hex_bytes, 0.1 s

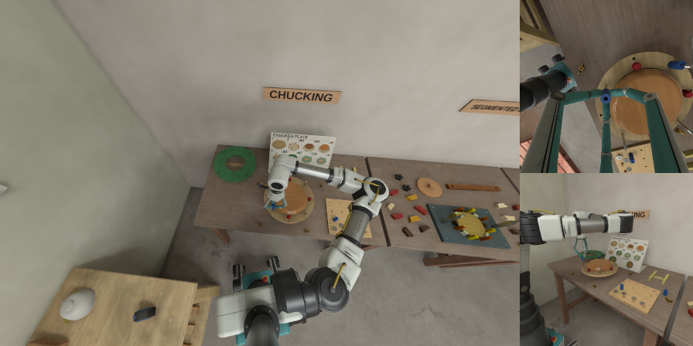R 69 873 338, -1 100 0, 81 0 59, 15, tips 0 -15 198, 11 6 198, -12 7 198. Base. Head -10 58. Camera 1004, 0 85 53, 100 0 0

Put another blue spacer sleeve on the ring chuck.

800800800800800800FF4800800800800800800800800800800800800800800
